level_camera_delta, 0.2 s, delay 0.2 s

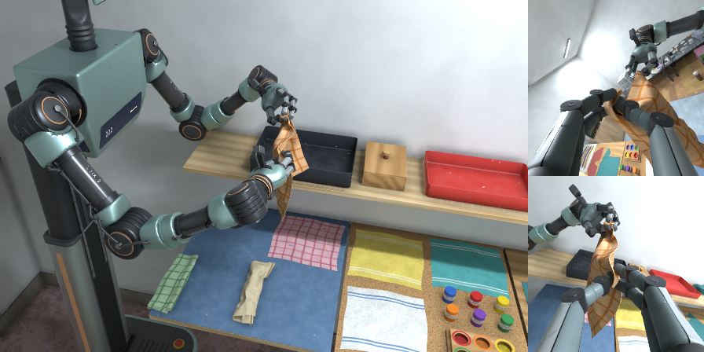R 59 621 983, 35 12 93, 89 -36 -29, 0, tips 0 -7 146, 12 4 148, -12 2 146. L 68 573 1122, 26 2 -97, -57 81 -14, 0, tips 0 5 143, 12 -7 146, -12 -7 146. Base. Camera 1975, 1 56 83, 100 -2 0

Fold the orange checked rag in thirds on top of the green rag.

R495482490488498494501t500518490i500484492m500488493 L504509505494505517500t500491496i500510495m500509496 B500500500
